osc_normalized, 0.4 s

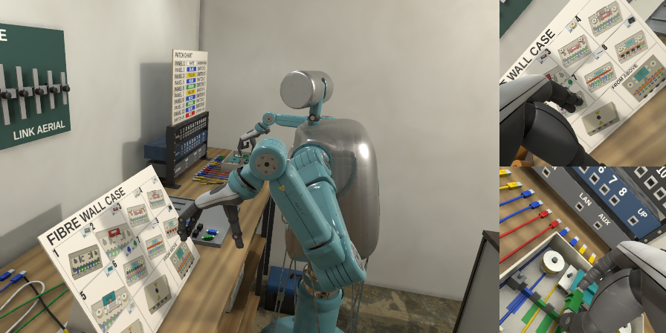R 444 -547 81, -1 0 -100, 100 7 -1, 21, tips 15 22 124, 16 71 125, 6 45 62. L 271 541 199, 0 0 -100, -100 0 0, 96, tips 15 12 123, 21 -106 124, 4 -106 125. Base. Camera 79 1179 574, 18 -94 -30, -97 -22 8

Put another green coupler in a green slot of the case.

[0.000, -0.017, -0.062, -0.002, -0.014, -0.039, 0.87, 0.000, 0.000, 0.000, 0.000, 0.000, 0.000, 0.000, 0.000, 0.000, 0.000, 0.000, 0.000, 0.000, 0.000, 0.000, -1.00, 0.000, 0.000, 0.000, 0.000, 0.000, 0.000, 0.000, 0.000, 0.000, 0.000, 0.000, 0.000]
